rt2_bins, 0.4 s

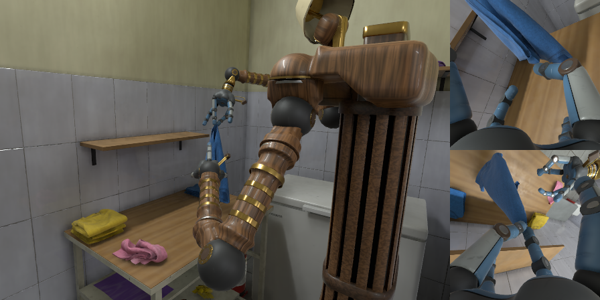R 636 -111 496, 1 44 -90, 32 85 42, 0, tips 0 -10 181, 116 0 177, 0 7 183, -116 0 177. L 552 51 254, 60 -73 -31, -77 -63 -1, 50, tips 0 35 179, 146 0 157, 0 -35 179, -146 0 158. Base. Camera -207 993 592, 57 -80 -17, -81 -58 3

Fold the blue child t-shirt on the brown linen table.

0 129 125 129 124 151 82 255 128 128 128 128 128 128 128 128 128 128 128 128 130 119 127 123 124 136 190 128 128 128 128 128 128 128 128 128 128 128 128 128 128 128
